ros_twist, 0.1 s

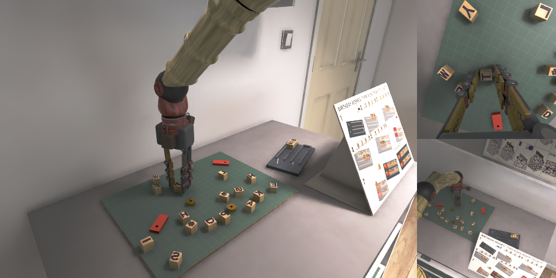R 768 -69 39, 0 0 -100, -95 -30 0, 34. Base. Camera 307 345 445, 59 -70 -40, -77 -64 -1

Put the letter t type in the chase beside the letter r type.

twist: {linear: {x: 0.000, y: 0.000, z: 0.000}, angular: {x: -0.01, y: -0.03, z: 0.00}}
gripper: {position: 0.021}
cmd_vel: {linear: {x: 0.000, y: 0.000}, angular: {z: 0.00}}
